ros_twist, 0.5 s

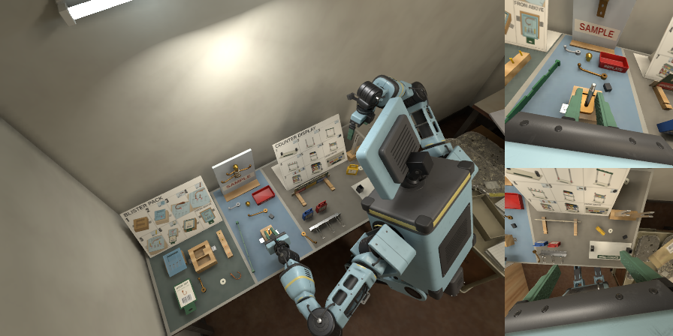R 417 -116 432, 0 0 -100, 0 -100 0, 110. L 478 421 88, 84 -24 -49, -28 -96 -1, 24. Base. Camera 78 730 1394, 47 -33 -82, -69 -71 -11

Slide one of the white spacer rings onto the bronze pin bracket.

right_twist: {linear: {x: 0.024, y: -0.044, z: -0.017}, angular: {x: 0.00, y: 0.00, z: -0.06}}
right_gripper: {position: 0.070}
left_twist: {linear: {x: -0.002, y: 0.000, z: 0.071}, angular: {x: 0.00, y: 0.02, z: 0.01}}
left_gripper: {position: 0.024}
cmd_vel: {linear: {x: 0.000, y: 0.000}, angular: {z: 0.000}}
